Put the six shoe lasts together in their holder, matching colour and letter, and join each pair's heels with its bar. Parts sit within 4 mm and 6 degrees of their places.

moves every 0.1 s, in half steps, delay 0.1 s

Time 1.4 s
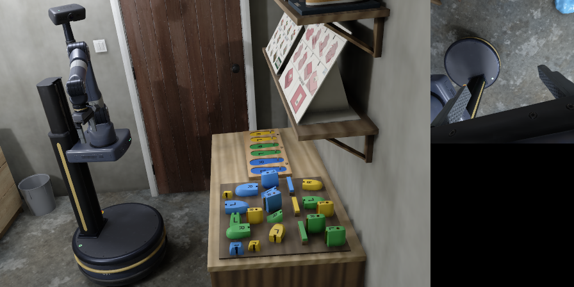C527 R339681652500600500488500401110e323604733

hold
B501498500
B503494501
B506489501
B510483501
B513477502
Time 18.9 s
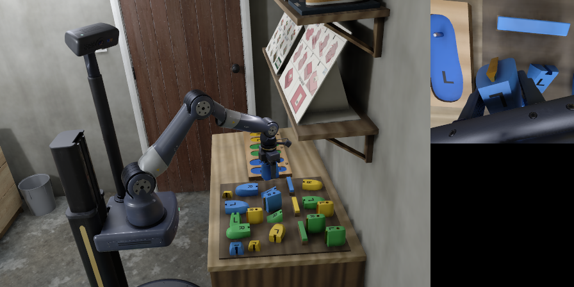C527 R538733624500600501538501408050e471634595

R506482511500462500500
R506492511500462500500
R503498509500462500500
R503498509500464500500
R503498509500464500500
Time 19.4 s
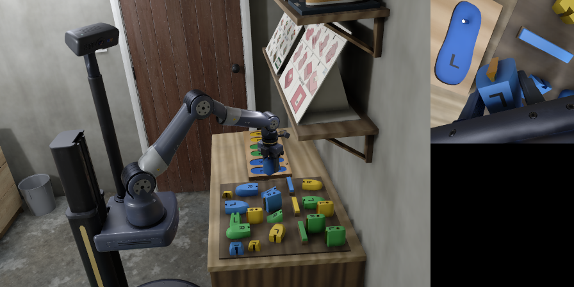C527 R540730628500600500569500427050e471634597

R504496511500462500500
R504496511500462500500
R504498511500462500500
R504498511502464499500
R504496511502464499500
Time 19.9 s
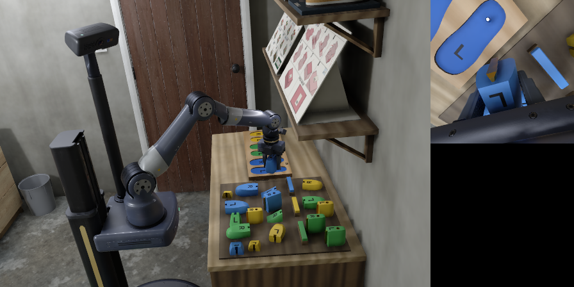C527 R542730631499600500590500456050e472636599

R504496511500462500500
R503498509500462500500
R505498509500462500500
R506496511500462500500
R504496511500462500500
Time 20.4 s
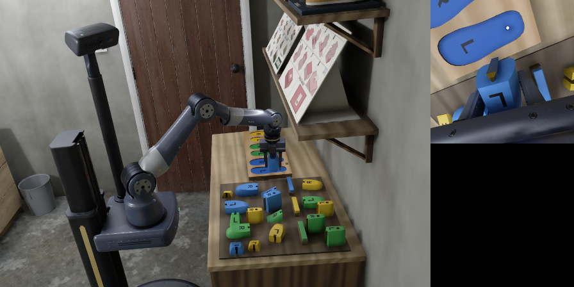C527 R544730635499600500600501494050e474639601

R504496511501464497500
R503496509501464497500
R503496509500462500500
R504498511500462500500
R504498511500464500500
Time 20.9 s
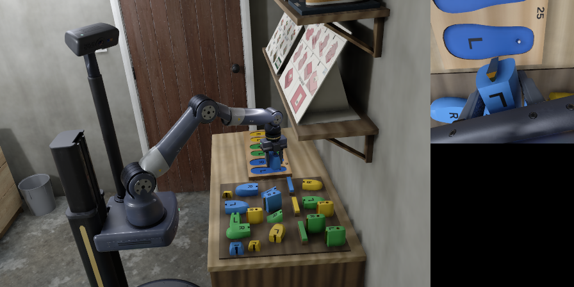C527 R545730638500600500597500526050e474641602

R504496511500464500500
R503496509500462500500
R503496509500462500500
R503498509502462499500
R506498511502462499500
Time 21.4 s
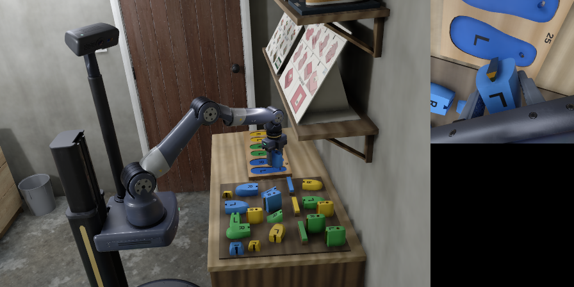C527 R546730642500600499581501558050e476644604

R504496511500464500500
R504496511500464500500
R504498511500462500500
R504498511500462500500
R504496511500462500500
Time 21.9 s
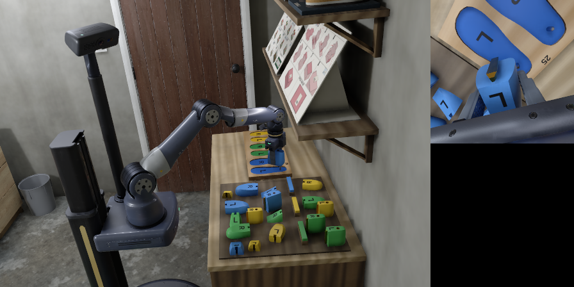C527 R548731645500600500556501583050e477648606

R504496511502462499500
R503498509502464499500
R503496509500464500500
R506496511500464500500
R506498511500464500500
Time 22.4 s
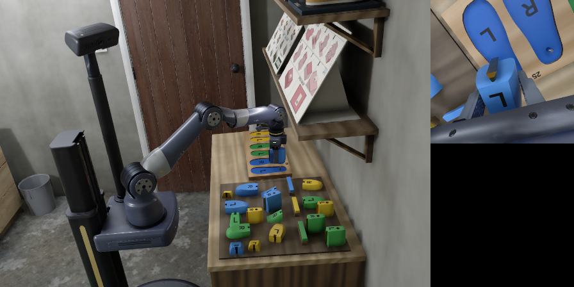C527 R550730649500600500520500598050e478652609

R503498508502468499500
R502500506501478497500
R499502503500488500500
R498502501
hold
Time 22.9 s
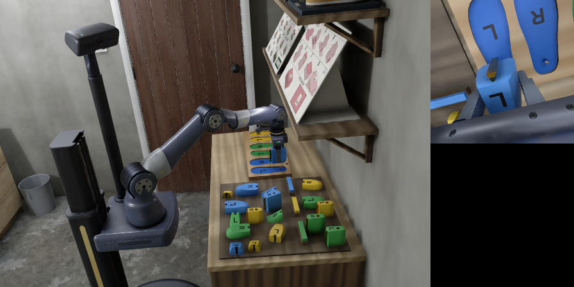C527 R551731651500600500502500600050e479654610

hold
hold
R497512497501500497500
R497526497
R497532499
R497530499
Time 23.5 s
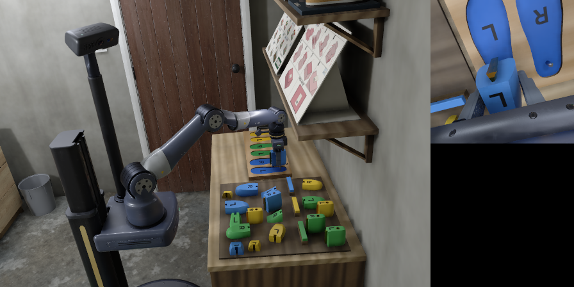C527 R551737651501600500502500600050e479655610

R497528499
R497524499
R497518499
R497510499
R499504498
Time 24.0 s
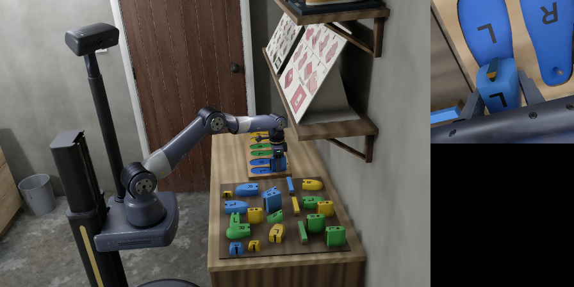C527 R550743651501600500502500600050e480658611

hold
hold
R497500497500500500512
hold
R499500498
hold
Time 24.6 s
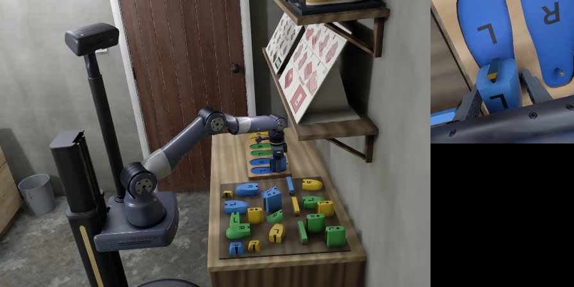C527 R550743650500600500502500600062e480658610

R497490499
R497476499
R499454498
R499432498
R497426497
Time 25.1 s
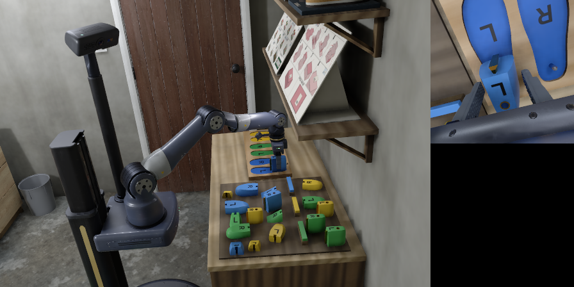C527 R551735651501600500502500600062e479654610

R494434494
R485454482499500498500
R470478461
R453492442501498496514
R444496428500498494500
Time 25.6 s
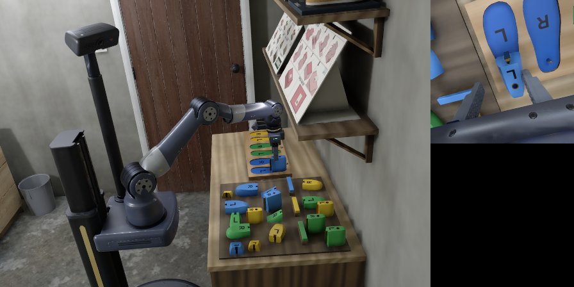C527 R546725645502600500502500600062e475645606

R438496422499500492500
R435498418500500494500
R432498417500500494500
R432498417500500494500
R434498417500500494500
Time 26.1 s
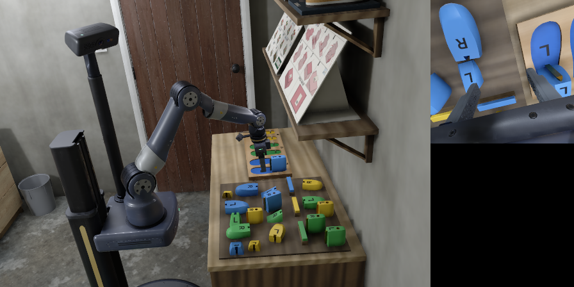C527 R527724622510599501501499600076e457620592

R434498417498500494500
R435498418498500494500
R435498418500500494500
R435506418500500494500
R435518420498500494500
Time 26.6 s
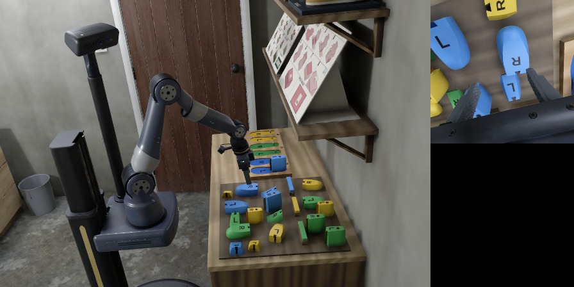C527 R512725602516599501501499600076e445611582

R439534425498500494500
R445548430500500494500
R456548443
R471534463499500498500
R485520480
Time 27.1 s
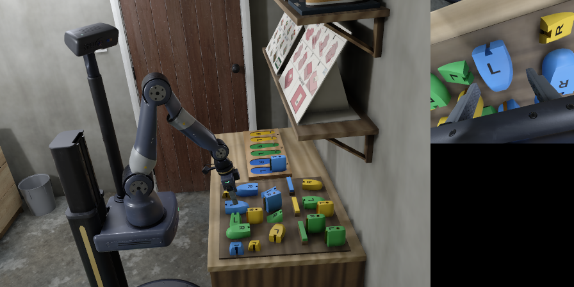C527 R497735584521598500501499600076e439608575

R493508492
hold
hold
hold
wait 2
R500502500
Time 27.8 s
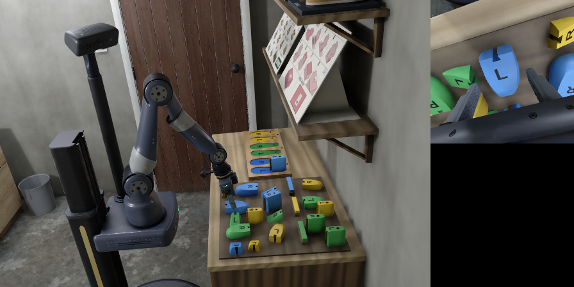C527 R496737583521598500501500600076e440608574

hold
R500500500
hold
hold
R500520500
R502538499
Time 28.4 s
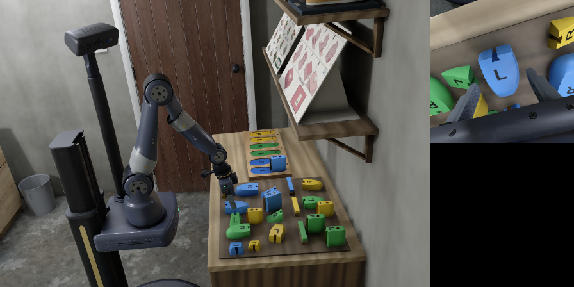C527 R496739583521598500501500600076e442609575

R502538499
R500530500499500498460
R497518499499500498460
R497506499500500500460
R500502500500500500460
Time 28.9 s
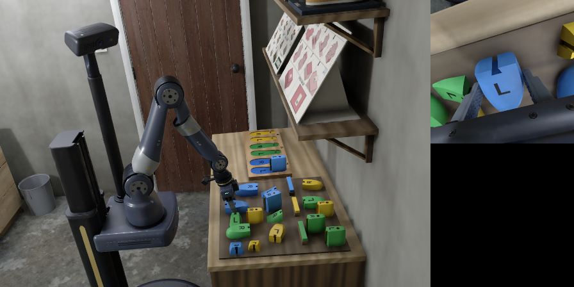C527 R496746583521598499501500600064e449612576

R500502500500500500490
R500502500500500500490
R500502500500500500490
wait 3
R500486500500502500500
R501468502500504500500
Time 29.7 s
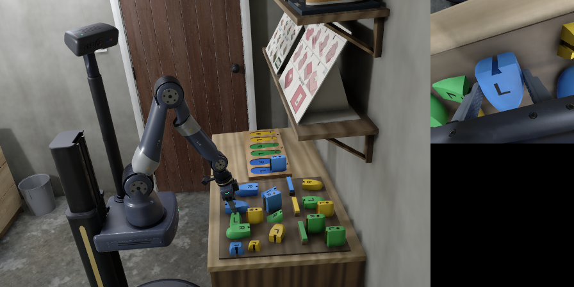C527 R496745583521598499502501600064e448612576

R504442507500510500500
R508422512500518500500
R512412517500528500500
R514414523500534500500
R515428525500536500500
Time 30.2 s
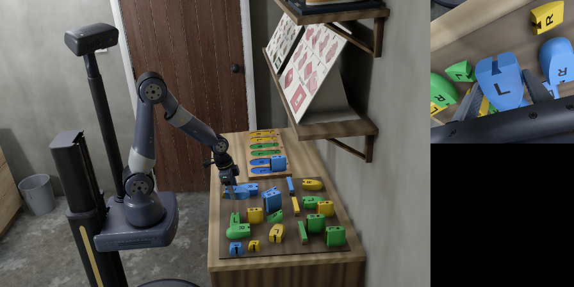C527 R499728586521598496518501598064e435606575

R516448524500536500500
R516474524502536499500
R515490525502536499500
R515498525500536500500
R515500527500536500500
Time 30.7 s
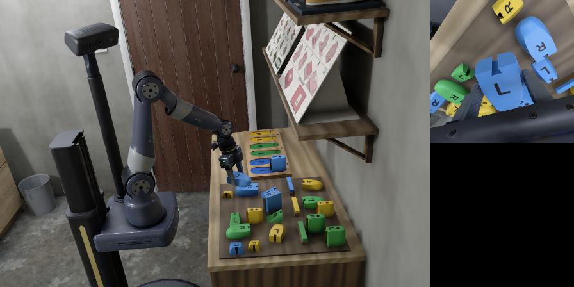C527 R503718593518598489550500586064e431606577

R515500525499536498500
R513500525499536498500
R513498525500536500500
R515498525500536500500
R515498525500536500500
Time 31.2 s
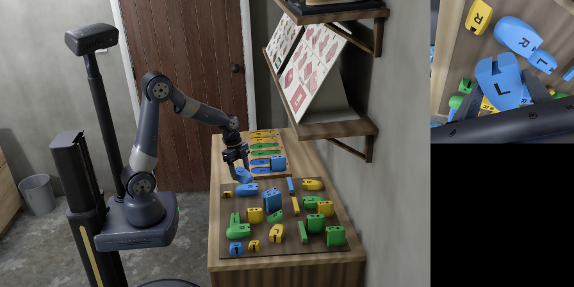C527 R507718601513598483579501561064e440609583

R513498525500536500500
R513500525502536499500
R513500525502536499500
R513498525500536500500
R513498525500536500500
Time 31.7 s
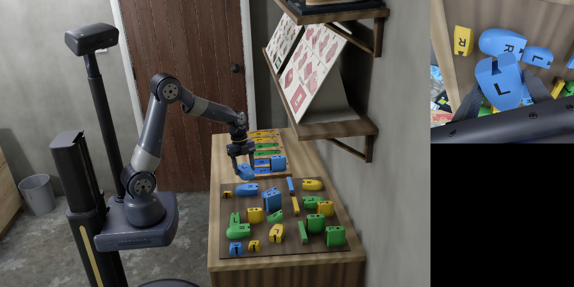C527 R511718608506598480595500531064e446613588

R513498525499536498500
R512498523499536498500
R513498525500536500500
R513498525500536500500
R513498525500536500500
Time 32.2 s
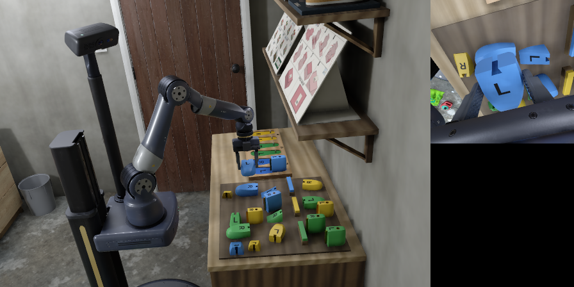C527 R515718615500598478600500500064e451617592

R513498525500536500500
R513498527500536500500
R511498528500536500500
R511498526502536499500
R513498525502536499500
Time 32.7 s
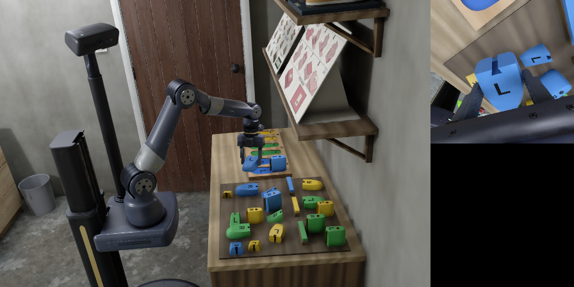C527 R518718623492598479594500466064e457622597

R513498525500536500500
R513498527500536500500
R513498527500536500500
R511498526500536500500
R511498528499536498500
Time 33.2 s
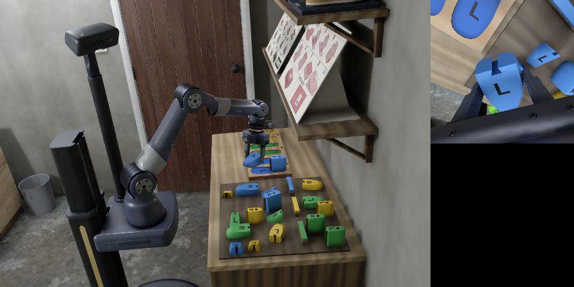C527 R522718631486598483577501436064e463628601

R513498527500536500500
R513498527500536500500
R513498525502536499500
R511498528502536499500
R513496527500538500500
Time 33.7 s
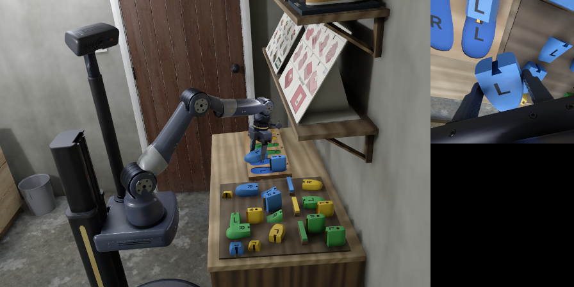C527 R527718639481598490548500412064e468636604

R513498527500536500500
R513498527500536500500
R513498527500536500500
R513498527500536500500
R513496525502534499500
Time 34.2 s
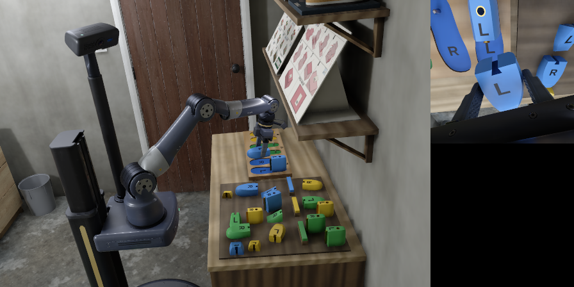C527 R530719647478597496518500402064e472641607

R511498521502528499500
R507502515500520500500
R503506508500512500500
hold
R499498498
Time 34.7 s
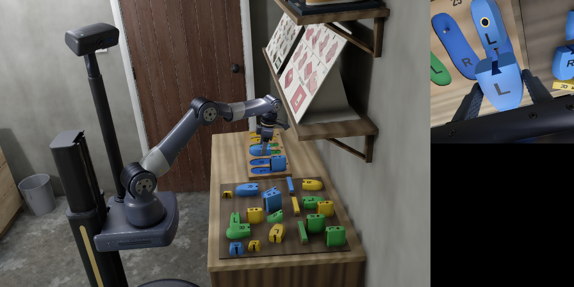C527 R533719651478597501498500400064e474646608

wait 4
R497496497
hold
hold
R497496499
hold
hold
R497510499499500498500
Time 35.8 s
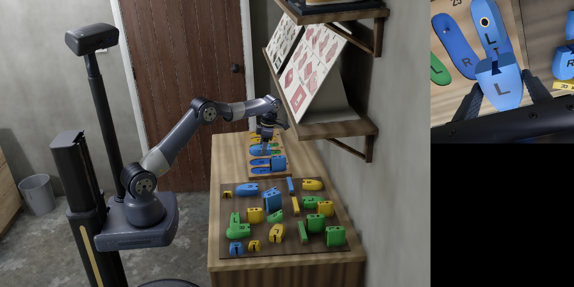C527 R533719651478597501499501400064e474646608

R497524499
R497530499
R499528498
R499524496
R499522496
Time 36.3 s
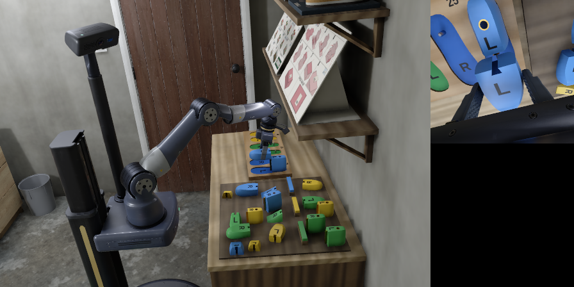C527 R533726651478598500499500400064e475647609

R499526498
R499532498
R499540498
R497542499
R497538499
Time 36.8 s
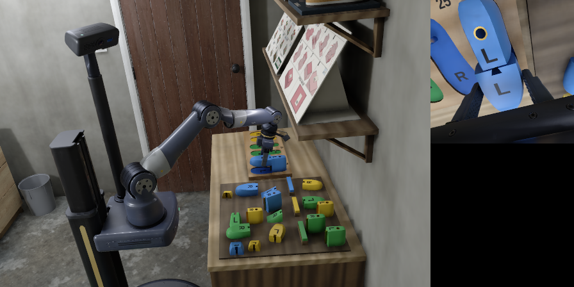C527 R533735651478598500499500400064e477651610

R497530497
R499520498
R499512498
hold
hold
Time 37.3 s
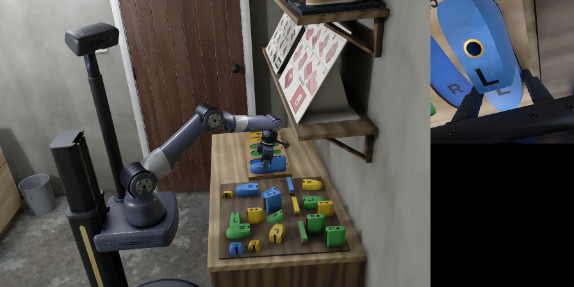C527 R533743651478598500499500400064e478654611

R497500499502500499510
hold
hold
hold
R497496497
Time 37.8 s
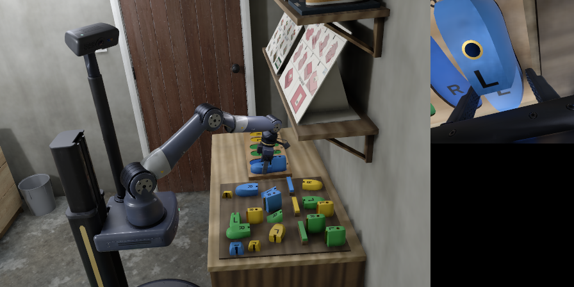C527 R533743651479598501499501400074e478654611

R497484497
R499470498
R499458498
R500452494499500498500
R501466478
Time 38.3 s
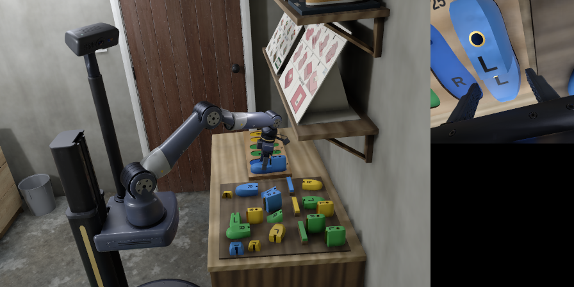C527 R533736651479598501499501400074e477651610

R503484459499500496493
R508496436499500492500
R510496417500500487500
R509496408500502487500
R511498406500502487500
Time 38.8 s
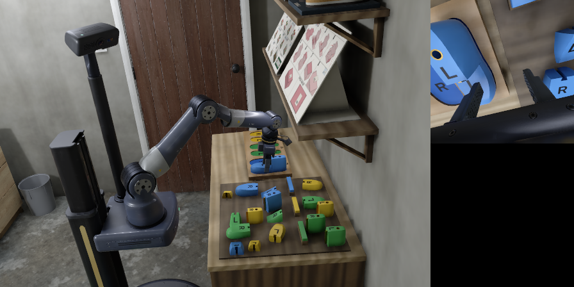C527 R535733633487599501498501400067e474639600

R513498405500500487500
R513498405498500488500
R510504410498500488500
R509512421499500490500
R506518443499500492500
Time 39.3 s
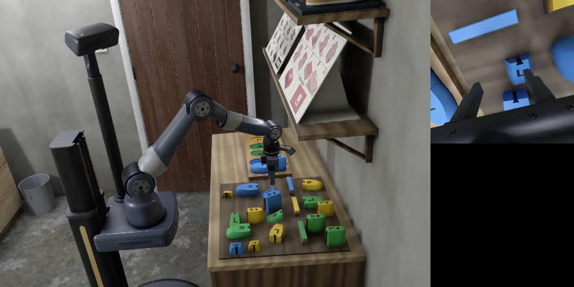C527 R538735611497600500498500400067e472632590

R503518465
R499510485
hold
R497498499499500498500
hold
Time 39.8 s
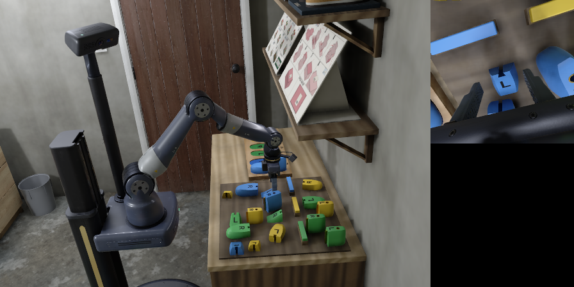C527 R539738604500600500498500400067e472631586

hold
R499522498
R499544498
R499548498
R497536499
